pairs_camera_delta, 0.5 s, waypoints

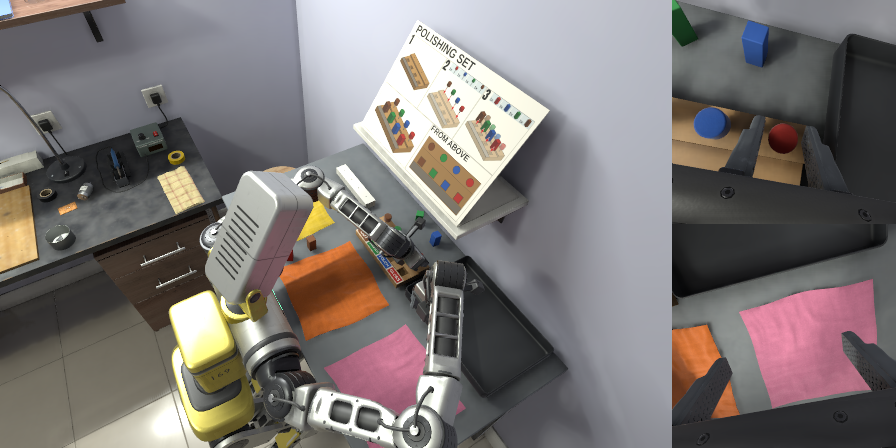R 223 236 980, 1 63 78, 48 68 -55, 110. L 256 102 1258, 53 27 80, 48 68 -55, 38. Base. Camera 1881, -1 -63 -78

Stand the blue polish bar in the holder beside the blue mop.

R: position x=+0 y=+0 z=+0 | L: position x=-22 y=-12 z=-34 | base forward=+0 left=+0 turn_left=+0.0
